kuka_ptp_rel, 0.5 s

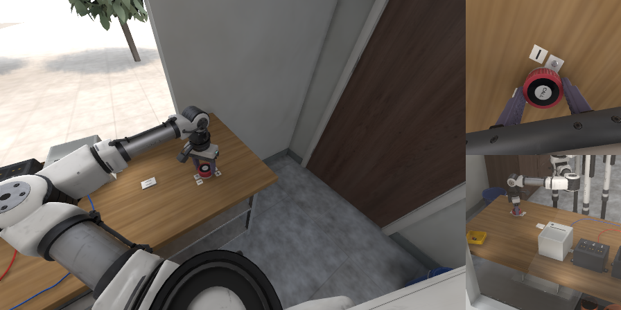R joints -59 100 86 118 -101 -89 -26, 665 -6 26, -1 0 -100, 54 84 -1, 57. Torso joints 552. Base. Camera 249 -19 497, 69 -16 -70, -23 -97 0

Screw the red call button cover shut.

PTP_REL {A1 0.12, A2 -3.35, A3 -2.04, A4 0.18, A5 1.91, A6 -3.00, A7 55.37}
GRIP(44.4)
